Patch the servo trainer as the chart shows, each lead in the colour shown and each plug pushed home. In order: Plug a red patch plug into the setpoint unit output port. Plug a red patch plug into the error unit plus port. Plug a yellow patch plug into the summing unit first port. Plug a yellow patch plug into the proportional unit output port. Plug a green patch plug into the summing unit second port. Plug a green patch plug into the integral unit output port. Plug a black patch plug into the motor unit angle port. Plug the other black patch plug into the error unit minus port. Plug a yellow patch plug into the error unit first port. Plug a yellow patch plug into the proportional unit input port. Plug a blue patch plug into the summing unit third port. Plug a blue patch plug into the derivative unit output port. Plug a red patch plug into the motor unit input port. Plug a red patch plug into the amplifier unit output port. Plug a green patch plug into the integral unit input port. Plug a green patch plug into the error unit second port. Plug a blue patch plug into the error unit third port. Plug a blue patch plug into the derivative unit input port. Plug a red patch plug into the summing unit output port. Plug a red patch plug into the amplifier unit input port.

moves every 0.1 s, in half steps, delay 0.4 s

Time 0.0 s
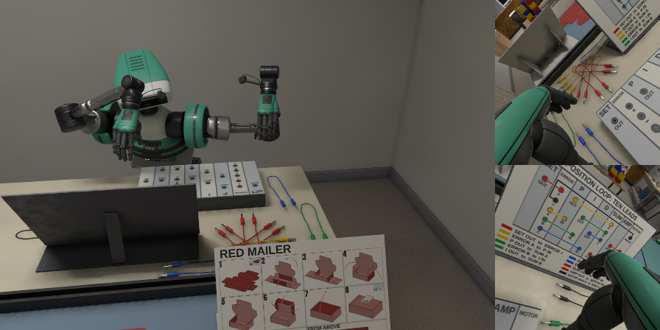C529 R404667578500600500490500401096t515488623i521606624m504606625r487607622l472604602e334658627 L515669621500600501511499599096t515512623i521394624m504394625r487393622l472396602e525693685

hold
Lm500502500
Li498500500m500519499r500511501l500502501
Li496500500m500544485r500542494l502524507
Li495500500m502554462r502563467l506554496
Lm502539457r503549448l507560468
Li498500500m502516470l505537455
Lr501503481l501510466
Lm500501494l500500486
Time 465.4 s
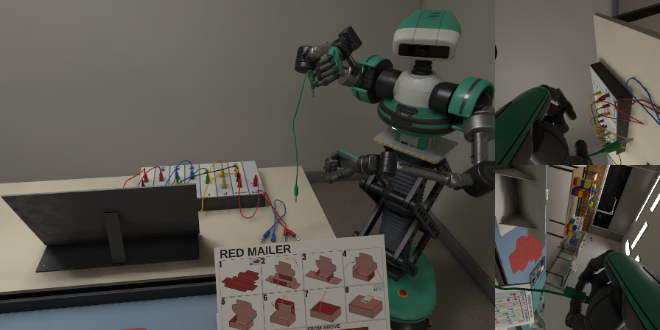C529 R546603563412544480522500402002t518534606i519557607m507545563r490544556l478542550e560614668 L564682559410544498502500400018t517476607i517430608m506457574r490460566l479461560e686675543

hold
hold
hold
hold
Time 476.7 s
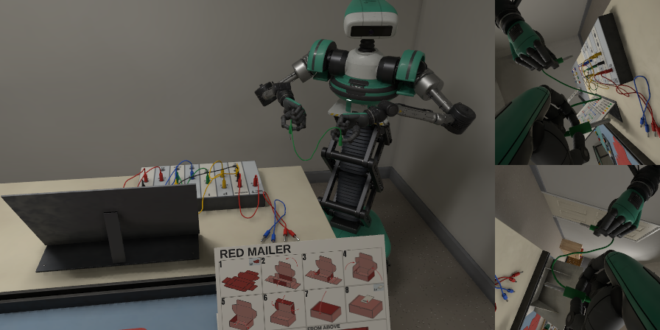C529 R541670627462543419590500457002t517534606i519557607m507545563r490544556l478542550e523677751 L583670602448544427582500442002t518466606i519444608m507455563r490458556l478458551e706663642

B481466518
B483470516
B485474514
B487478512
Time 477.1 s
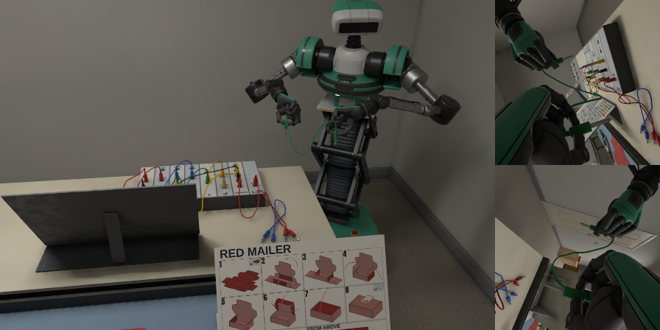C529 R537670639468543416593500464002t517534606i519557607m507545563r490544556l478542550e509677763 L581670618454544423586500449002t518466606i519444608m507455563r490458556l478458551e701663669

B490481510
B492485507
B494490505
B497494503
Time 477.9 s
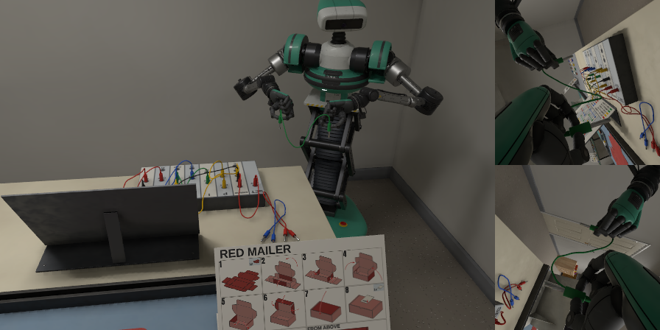C529 R533670651474543414596500470002t517534606i519557607m507545563r490544556l478542550e499677771 L579670632459544420589499454002t518466606i519444608m507455563r490458556l478458551e695663689

B503476511
B504469514
B504464516
B505459518
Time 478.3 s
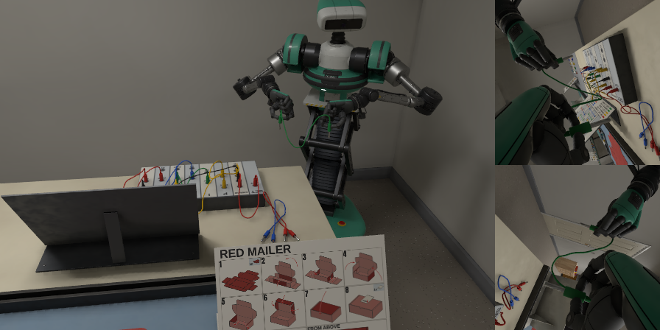C529 R533670650474544414596500471002t517534606i519557607m507545563r490544556l478542550e497677771 L579670632460544420589500455002t518466606i519444608m507455563r490458556l478458551e694663690

B506454521
B507449524
B507444526
B508440527
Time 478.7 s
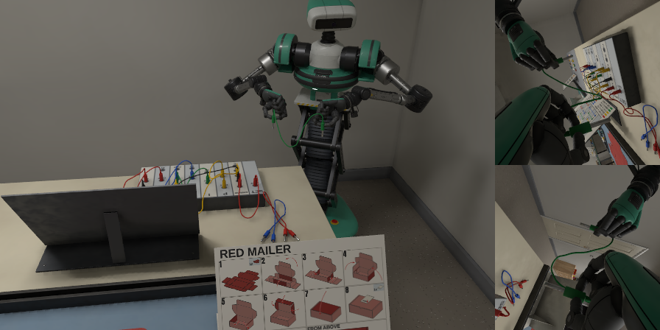C529 R525670651477543413597500475002t517534606i519557607m507545563r490544556l478542550e485677770 L572670634463544418591500459002t518466606i519444608m507455563r490458556l478458551e685663697

B508437528
Lt501490495i503512492 B509435530
B509433531
B509431531
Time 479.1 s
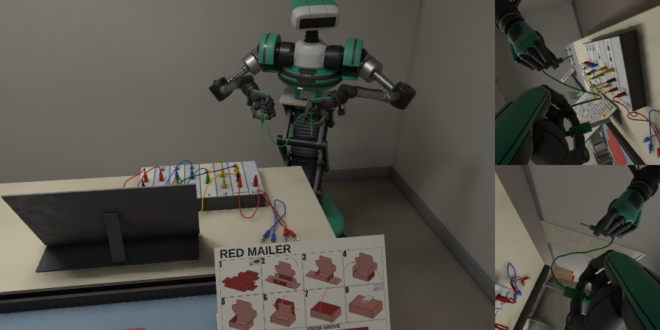C529 R513670650483543411598500482002t517534606i519557607m507545563r490544556l478542550e465677766 L561670637468544416594500465002t518466606i519444608m507455563r490458556l478458551e669663707

B509430532
B510430532
B510430532
B509431531
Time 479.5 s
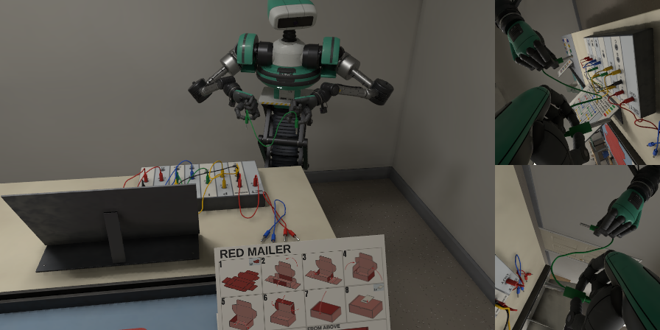C529 R498670649491543410600500490002t517534606i519557607m507545563r490544556l478542550e440677760 L546670640476544413596500473002t518466606i518444608m507455563r490458556l478458551e649663719

B509432531
B509435530
B508437528
B508441526
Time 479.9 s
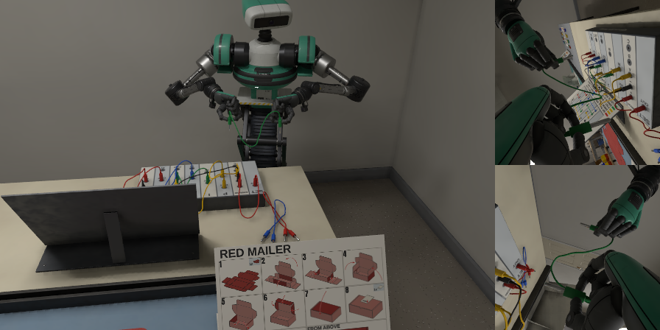C529 R479670645501543410600500501002t517534606i519557607m507545563r490544556l478542550e406677748 L528670641485544411599500484002t518466606i519444608m507455563r490458556l478458551e619663731

B507445525
B507449524
B506454521
B505459518
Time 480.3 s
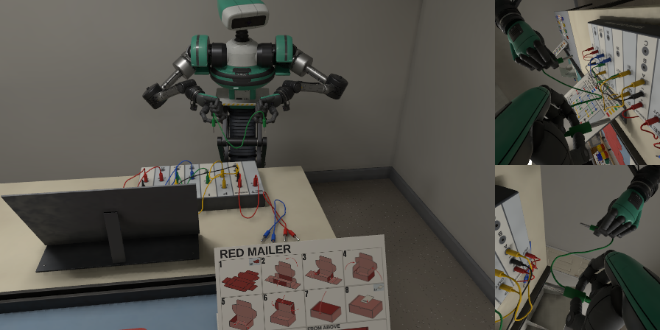C529 R465670641508543410600500508002t517534606i519557607m507545563r490544556l478542550e389677740 L515670641492544411600500491002t518466606i519444608m507455563r490458556l478458551e602663737

B504465516
B504470514
B503477511
B502483507
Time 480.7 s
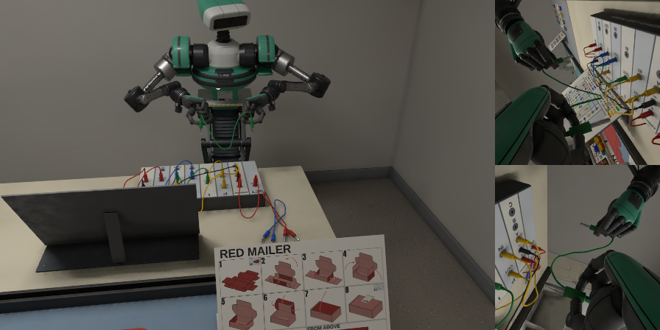C529 R453670635515543411599500516002t517534606i519557607m507545563r490544556l478542550e367677727 L502670639499544410600500499002t518466606i519444608m507455563r490458556l478458551e579663742

B501490504
hold
hold
hold
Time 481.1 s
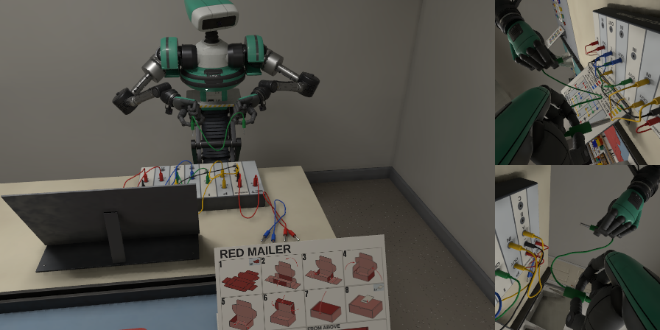C529 R447670633518543412598500520002t517534606i519557607m507545563r490544556l478542550e360677723 L496670638502544410600499502002t518466606i519444608m507455563r490458556l478458551e572663744

hold
hold
hold
hold
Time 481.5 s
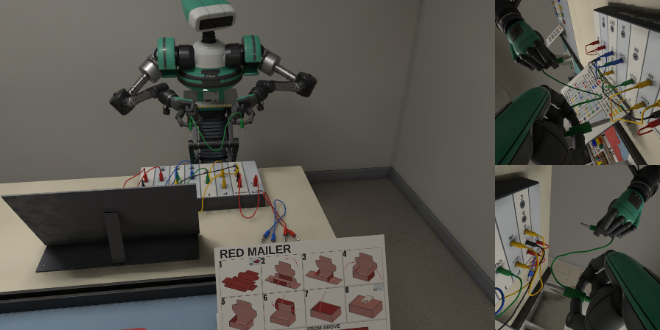C529 R446670632518543412598500520002t517534606i519557607m507545563r490544556l478542550e358677721 L495670638503544410600500503002t518466606i519444608m507455563r490458556l478458551e570663744

hold
R503510494504498501500 L493514493500498500500
R503524489509496503500 L484532485499496501500
R502540483514494502500 L477554481500494503500
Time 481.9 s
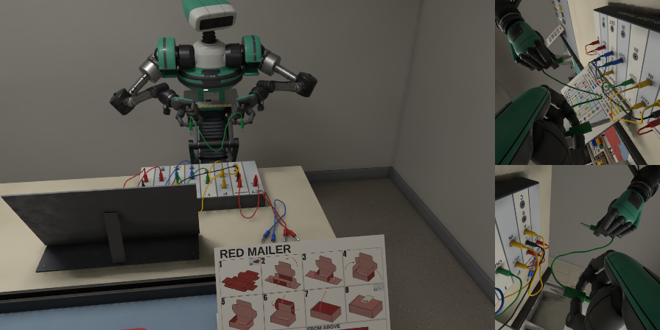C529 R446670632518543412598500520002t517534606i519557607m507545563r490544556l478542550e358677721 L495670638503544410600500503002t518466606i519444608m507455563r490458556l478458551e570663744

R502552480518494504500 L480570481500492503500
R504558482517494505500 L483580484497494503500
R502558486517494505500 L488584489497494503500
R503560491517494505500 L491584495499494501500
